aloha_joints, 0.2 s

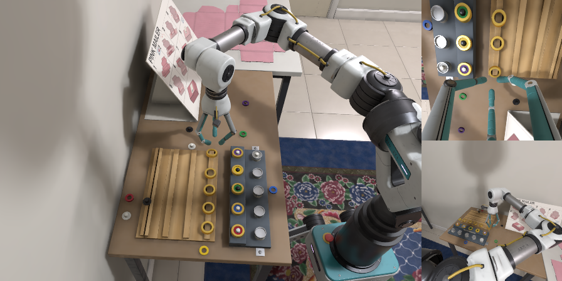R joints 112 62 -86 106 -84 99 -99, 532 -263 64, -1 1 -100, 80 -61 -1, 28, tips 0 -20 200, 18 10 199, -18 10 199. Torso joints 163. Camera 651 394 907, -10 -61 -79, -99 14 2
[1.953, 1.089, -1.498, 1.845, -1.461, 1.729, -1.724, 0.16, 0.000, -0.020, 0.200, 0.018, 0.010, 0.199, -0.018, 0.010, 0.199, 0.163]

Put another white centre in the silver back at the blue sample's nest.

[1.946, 1.024, -1.534, 1.623, -1.505, 1.699, -1.808, 0.16, 0.000, -0.020, 0.200, 0.018, 0.010, 0.199, -0.018, 0.010, 0.199, 0.163]
